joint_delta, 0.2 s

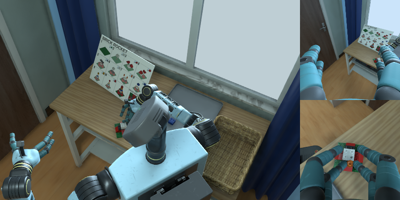R joints 31 24 -26 76 68 -78 26, 546 -118 96, 11 63 -77, 98 -18 -1, 27, tips 19 -21 131, 19 22 131, -19 13 132, -19 -13 133. L joints 2 42 69 144 99 -93 88, 346 341 512, 87 -40 -27, -43 -90 -6, 112, tips 19 66 131, 19 -66 131, -19 -66 131, -19 66 131. Torso joints 773. Base. Camera -402 297 1467, 55 -33 -76, -51 -86 0

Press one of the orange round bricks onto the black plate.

R500499500496500501497499i500500500m500486495r500514495 B500500500
